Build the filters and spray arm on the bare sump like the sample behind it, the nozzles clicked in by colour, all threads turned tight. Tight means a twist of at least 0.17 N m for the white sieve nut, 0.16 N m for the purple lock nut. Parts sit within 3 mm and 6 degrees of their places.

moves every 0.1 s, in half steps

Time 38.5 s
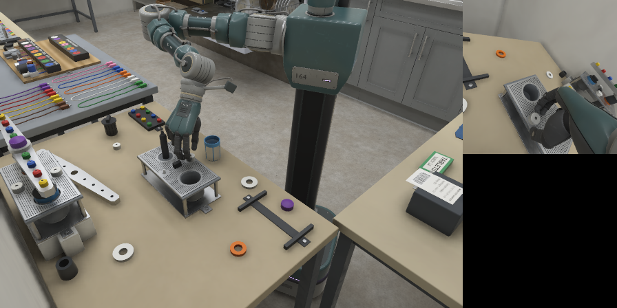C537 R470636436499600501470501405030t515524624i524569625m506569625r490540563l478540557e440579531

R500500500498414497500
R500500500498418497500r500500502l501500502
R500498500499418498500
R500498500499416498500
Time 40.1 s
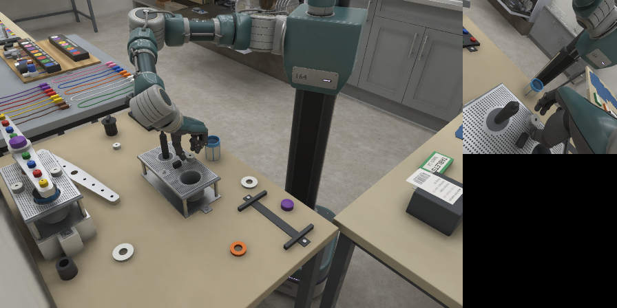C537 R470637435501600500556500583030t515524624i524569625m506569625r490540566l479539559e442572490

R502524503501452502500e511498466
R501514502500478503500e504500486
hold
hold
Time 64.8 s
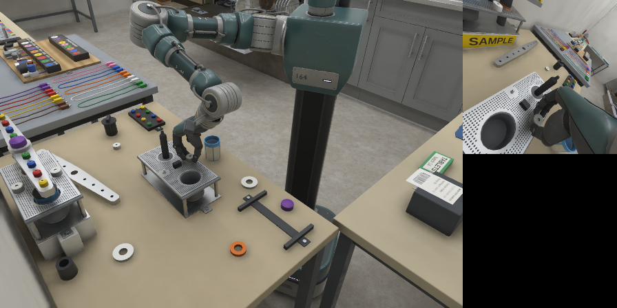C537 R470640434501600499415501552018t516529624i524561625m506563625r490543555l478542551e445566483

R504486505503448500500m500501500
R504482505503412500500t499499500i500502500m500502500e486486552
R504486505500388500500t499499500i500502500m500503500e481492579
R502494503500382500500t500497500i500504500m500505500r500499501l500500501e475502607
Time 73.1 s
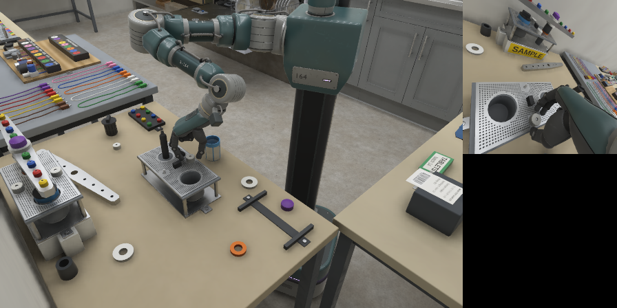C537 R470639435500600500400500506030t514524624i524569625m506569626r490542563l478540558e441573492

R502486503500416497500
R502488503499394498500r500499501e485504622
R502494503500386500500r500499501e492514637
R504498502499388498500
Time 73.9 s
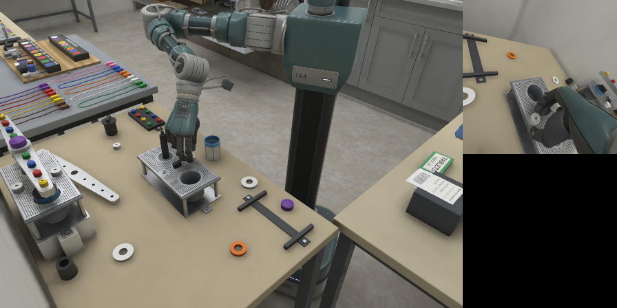C537 R470637436499600501485501401030t515524625i524569625m506569626r490540566l478539559e441580534

R500498500498416497500
R500498500498418497500
R502498499499418498500
R502498499497416500500
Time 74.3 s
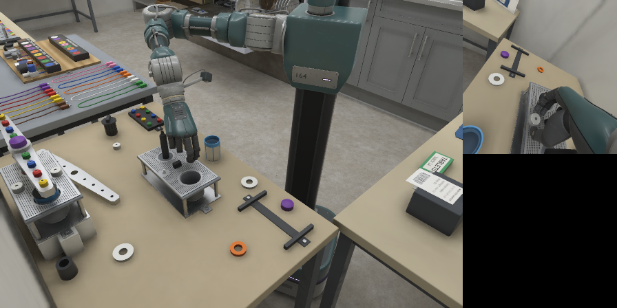C537 R470637435500600501542501409030t515524625i524569625m506569626r490540566l478539559e441580536

R502500499497414500500
R501500502499408498500e489484445
R503498500500396500500
R503502500500402500500
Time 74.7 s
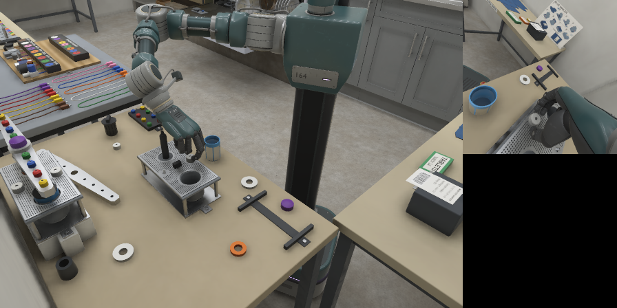C537 R469637435500600500590500456030t515524625i524569625m506569626r490540566l478539559e439577525

R504518499499426498500e495488433
R504524502499456498500e498494456
R502512503500480500500
hold
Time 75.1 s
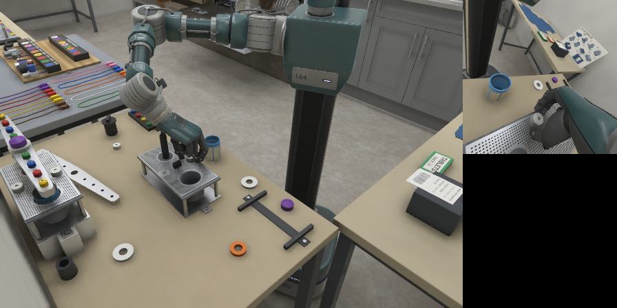C537 R470640435501600500599499483030t514524624i524569625m506569626r490540566l478539559e438576515

hold
Rt501500500
Rt501505500i500495500m500495500
R501502502500504500500
R501502502500508500500t501505500i500495500m500494500
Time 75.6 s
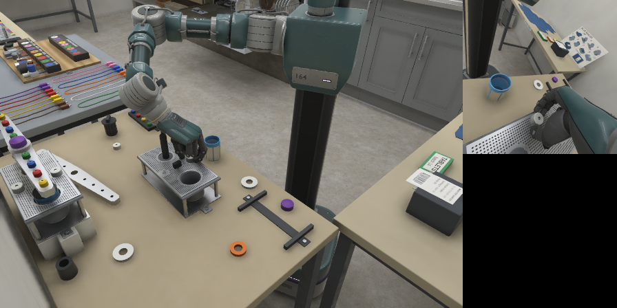C537 R470640435501600500598499482024t515527625i524565625m506566626r490540566l478539559e438576515

R503502500498512501500t501506500i500495500m500499500
R501502502500524503500t500503500i500498500m500498499
R501504502501542502500t501515496i499493498m500492497r500500499
R502504503500556500500t504529487i497485494m499484492r500500497l501500498
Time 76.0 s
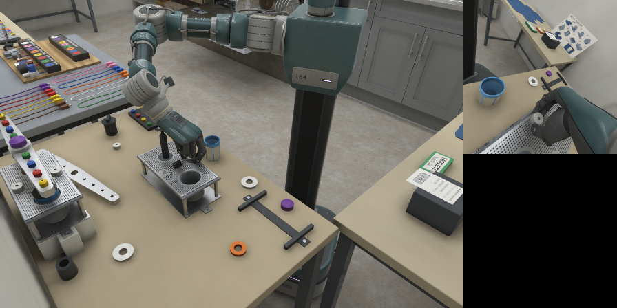C537 R470640435500600500592500462017t514531624i524563625m506564625r490540566l478539559e438577519

R502502503500562500500t506536482i497481492m499481491
R502502503500564500500t506532484i497483493r500500497l501500497
R503500500500564500500t507534484i497482493m500480491r500500497
R503500500498562501500t508533485m500481492r500500497l500500498
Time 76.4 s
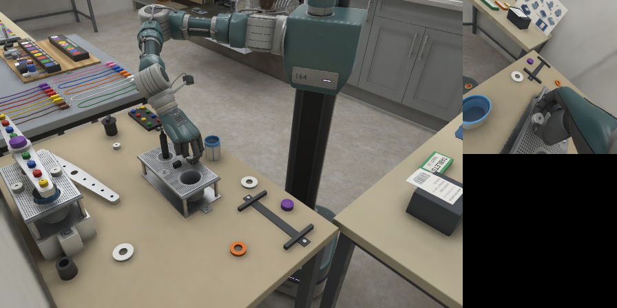C537 R470640435501600500567500426015t512533623i525561625m506564625r490540562l479540556e440579530

R503500500500562503500t508531486i496484494r500500497l500500498
R501500502501562502500t508529488i496486495m500483493r500500497l500500498
R501502502500562500500t508525490i497487496m500486495l500501498
R501502502500562500500t507522492i498489496m500487495r500501497l500501498
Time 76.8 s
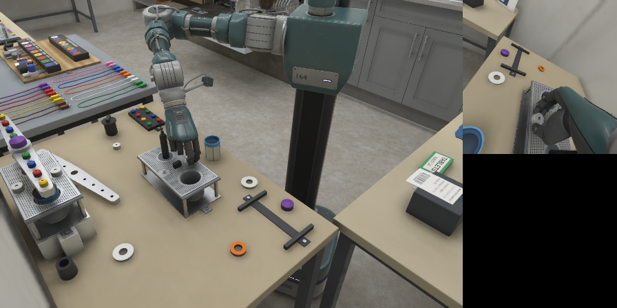C537 R470640435500600499529499404015t512532623i525561625m506564625r490540559l479540553e441581536

R501502502501564502500t507517494i498491497m499490496l500501498
R500502500501552502500t508516495i497492497m499490496l500501498
R498502501501530502500r499501499
Rt510520493i498491497m500488495l500501499
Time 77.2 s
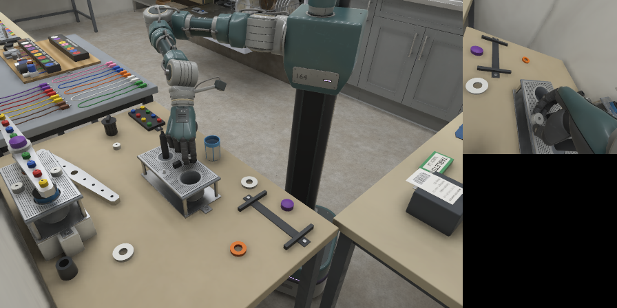C537 R470640435500600499501499400016t511532624i524561625m506564625r490541557l478541551e441581537

Rt510525491i497488496m500485495r499501499
Rt511527489i497487495m499485494r500502499
Rt506515496i498493498m499491497r500501500
Rt500501500i500499500m499499500r500499500
Rt500499500i500501500m500501500
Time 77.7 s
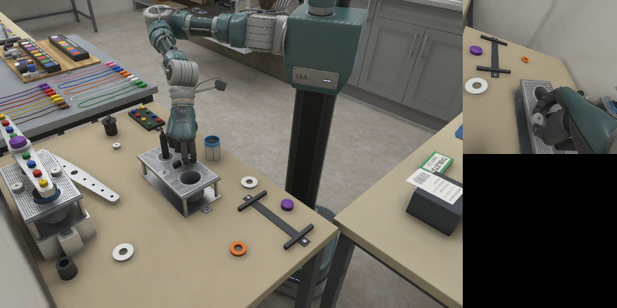C537 R470640435500600499501499400017t511531624i525562625m506564625r490542556l478542551e441581537

R500502503t500498500i500502500m500502500
Rt501498500i500502500m500502500
Rt500497500i500502500m500503500
Rt502491500i499509500m500509500r500500502l501498502
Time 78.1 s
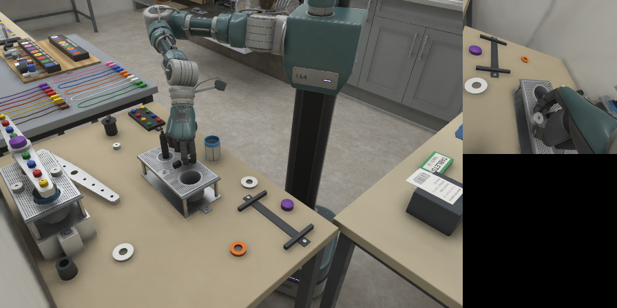C537 R470640435500600500500500400021t511529624i525564625m506567625r490541556l478542551e441581537

Rt502491500i499512500m500511500r500499506l500499502
Rt503493500i499512500m500511500r500500505l501498506
Ri499510500m501508500r500499503l500500504
Rr500500502l500499503
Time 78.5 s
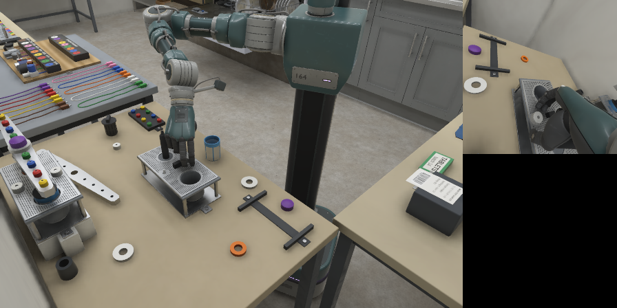C537 R470640435500600500500500400042t514520624i524577625m506578625r490540561l478540556e441581537

Ri499504500r500500502l500500502
Ri499501501m500501501r500500502
Rm500500501r500500502l501500502
R503490500i500499501m500499501r500500502
R503470500i500498500m500498501r500500502
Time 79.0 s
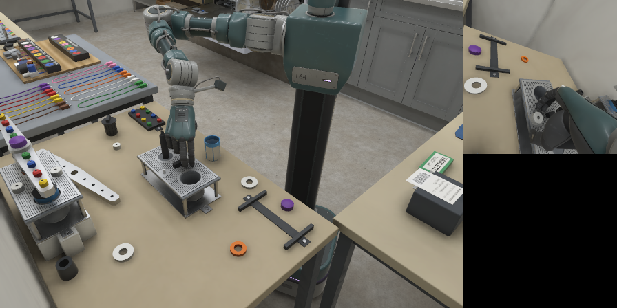C537 R470640435500600500500500400044t514520624i523578626m507579625r490540564l479540558e441581537

R500442503500490500500i501497500m500496500r500500502l500500501
R492420509500476500500i501497500m500496500
R475410517500466500500i501497500
R456418528500462500500m500498500
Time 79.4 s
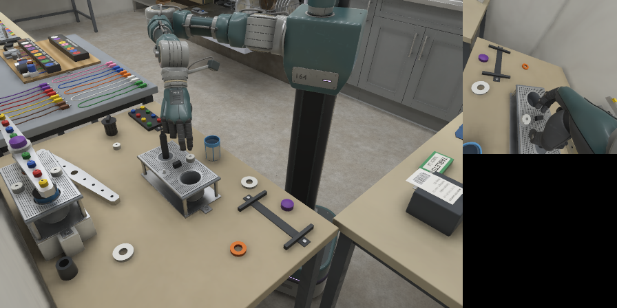C537 R467625437500600500514500401040t514520624i524575626m507575626r490540566l478540559e443581540

R439434539500460500500
R426450549500460500500
R421464552500460500500
R417478553500458500500
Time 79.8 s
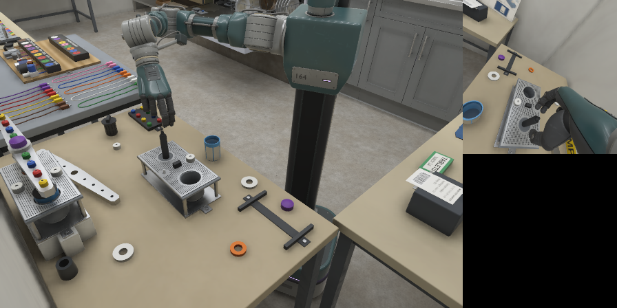C537 R452614446500600499541500409039t514520624i524574626m507574626r490540566l478540559e445583547

R416488554500458500500
R414494556500460500500
R416500554501460502500
R416508554501460502500
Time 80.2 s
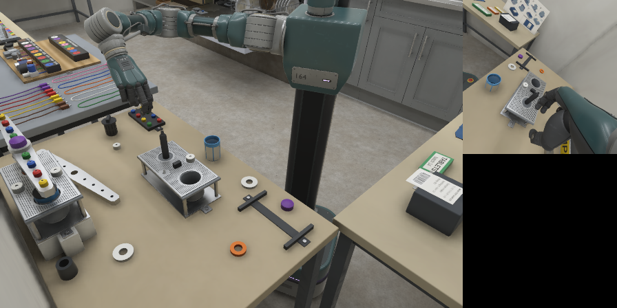C537 R434613458500600499565499424039t514520624i524574626m507574626r490540566l478540559e445583547

R417520553501460502500
R419532552501460502500
R426546549501460502500
R434560542501460502500e485486458
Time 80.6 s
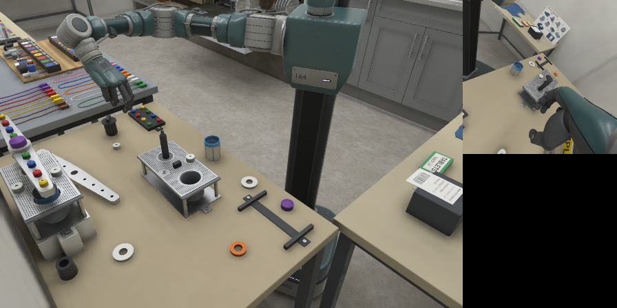C537 R417619468501600499584499446039t514520624i524574626m507574626r490540566l478540559e443581542

R445574536501460502500
R455586531501460502500
R469594525501460502500
R480596516500460503500
